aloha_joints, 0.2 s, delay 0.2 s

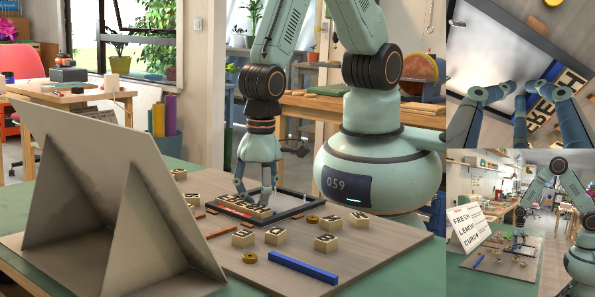R joints 0 28 119 0 26 0, 408 2 34, 0 0 -100, 100 0 0, 16, tips 0 -16 147, 14 8 146, -14 7 147. Torso joints 290. Base. Camera 1264 735 412, -69 -68 -23, -70 71 2
[-0.005, 0.495, 2.083, 0.002, 0.446, 0.007, 0.11, 0.000, -0.016, 0.147, 0.014, 0.008, 0.146, -0.014, 0.007, 0.147, 0.290, 0.000, 0.000, 0.000]

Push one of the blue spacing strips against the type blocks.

[-0.007, 0.489, 2.091, 0.002, 0.443, 0.009, 0.11, 0.000, -0.016, 0.147, 0.014, 0.008, 0.147, -0.014, 0.008, 0.147, 0.290, 0.000, 0.000, 0.000]
